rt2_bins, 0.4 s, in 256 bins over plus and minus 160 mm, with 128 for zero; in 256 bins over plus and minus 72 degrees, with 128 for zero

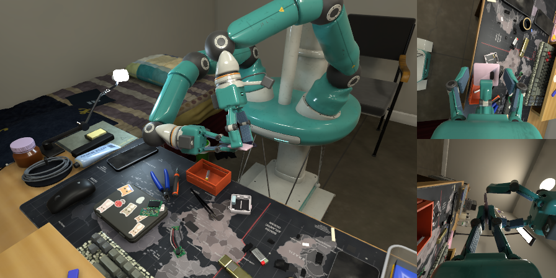R 599 92 124, -22 97 10, -33 -17 93, 4. L 589 116 139, 25 47 -85, 92 17 36, 70. Camera 1074 398 503, -66 -53 -54, -61 79 -2

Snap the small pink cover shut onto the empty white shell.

0 128 128 128 128 128 128 255 128 128 128 128 128 128 126
